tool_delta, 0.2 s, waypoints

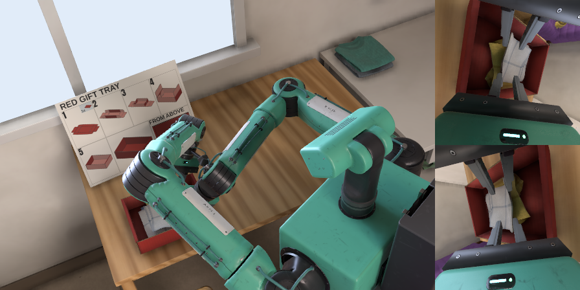R -221 1209 887, -61 78 9, 76 56 32, 25. L -253 1208 964, -36 78 -51, -75 -56 -34, 25. Base. Camera 2040, -7 72 69, 100 9 0

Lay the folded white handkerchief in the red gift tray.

R502506496500500500507 L500493497500500500507
